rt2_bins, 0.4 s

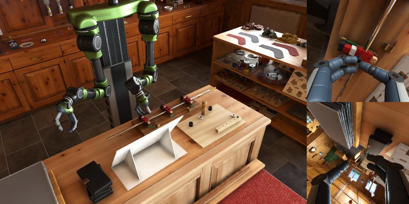R 434 -557 1146, 77 -32 -55, -9 80 -60, 41, tips 0 -30 145, 12 29 147, -12 29 147. L 381 -59 957, 5 -4 -100, 94 35 3, 1, tips 0 10 130, 12 -9 131, -12 -7 130. Base. Camera 1503 -664 1967, -69 43 -58, 56 83 -6

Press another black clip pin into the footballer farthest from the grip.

0 128 128 128 128 128 128 171 128 128 128 128 128 128 128 128 128 128 128 127 128 128 128 255 128 128 128 128 128 128 128 128 128 128 128 128
